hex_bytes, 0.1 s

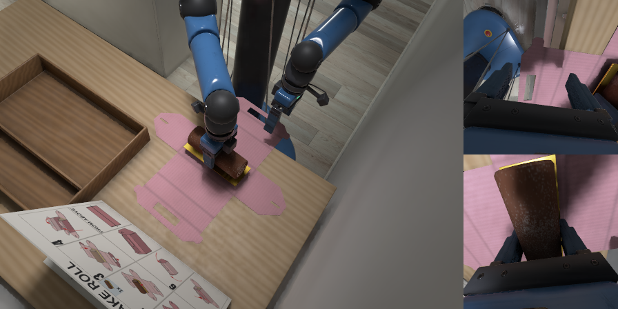R 25 818 434, 0 100 0, 62 0 78, 61. L 202 807 555, -13 98 -16, -60 -21 -77, 94. Base. Camera 1722, 7 88 47, 100 -8 0

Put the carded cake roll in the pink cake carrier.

8017FE83B8008008005CB800800800800800800000800800800
